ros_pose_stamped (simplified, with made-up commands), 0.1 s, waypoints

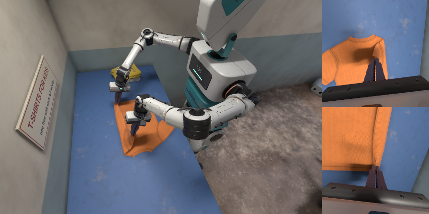R 581 -240 42, 27 1 -96, 96 4 27, 4. L 523 71 95, 26 1 -97, 96 4 26, 4. Base. Camera 570 531 858, -26 -60 -76, -94 32 8
right_pose: {position: {x: 0.5815, y: -0.2400, z: 0.0416}, orientation: {x: 0.686, y: 0.715, z: 0.101, w: 0.096}}
right_gripper: {position: 0.0036}
left_pose: {position: {x: 0.5228, y: 0.0711, z: 0.0954}, orientation: {x: 0.686, y: 0.716, z: 0.094, w: 0.091}}
left_gripper: {position: 0.0041}
base: {forward: 0.0000, left: 0.0000, turn_left: 0.000}

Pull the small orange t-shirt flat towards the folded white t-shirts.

right_pose: {position: {x: 0.5785, y: -0.2398, z: 0.0398}, orientation: {x: 0.688, y: 0.718, z: 0.075, w: 0.073}}
right_gripper: {position: 0.0000}
left_pose: {position: {x: 0.5067, y: 0.0709, z: 0.0835}, orientation: {x: 0.686, y: 0.717, z: 0.090, w: 0.087}}
left_gripper: {position: 0.0058}
base: {forward: 0.0002, left: 0.0000, turn_left: 0.000}
